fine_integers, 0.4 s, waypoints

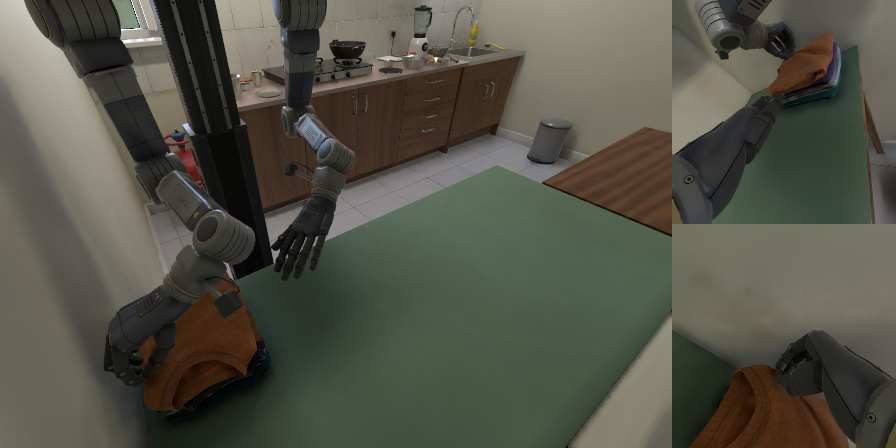R 485 -305 900, 7 -31 -95, 5 -95 31, 0, tips 16 44 122, 21 58 125, 4 56 124, -12 52 122, -27 55 109. L 375 26 874, 14 -18 -97, -55 80 -23, 29, tips 55 -104 74, 27 -143 97, 4 -153 102, -18 -145 97, -40 -123 85. Base. Camera 838 -180 1354, -67 42 -61, 54 84 -2
48451,-30493,90028,28225,852,870,0,1618,4355,12197,2138,5799,12522,355,5604,12398,-1237,5246,12151,-2717,5483,10902,37495,2561,87357,-9085,29090,-3287,2922,5535,-10399,7437,2693,-14317,9652,422,-15326,10209,-1762,-14502,9729,-3973,-12307,8501,0,0,0

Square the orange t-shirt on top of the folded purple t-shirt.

48400,-30512,89477,28392,836,927,0,1687,5575,11684,2055,4724,12117,380,5348,12273,-1238,5237,12152,-2704,5481,10903,37505,2554,87361,-9084,29090,-3281,2888,5540,-10379,7444,2686,-14320,9646,422,-15295,10270,-1751,-14436,9782,-3948,-12240,8491,-1,-6,0
